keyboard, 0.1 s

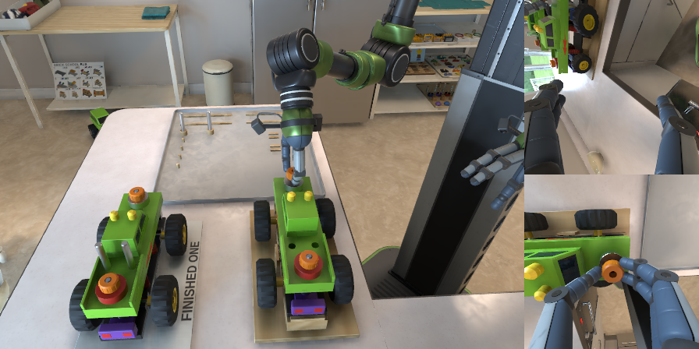R 64 477 603, 1 100 4, -11 -4 99, 23, tips 0 -21 146, 12 19 147, -12 19 147. L 426 467 533, -66 72 -23, 68 69 23, 126, tips 0 75 145, 12 -74 147, -12 -74 147. Base. Camera 1567, 0 63 78, 100 0 0

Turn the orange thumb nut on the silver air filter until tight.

R> e9 x1 thumb 0 -2 -1 index 0 2 0 middle 0 2 0
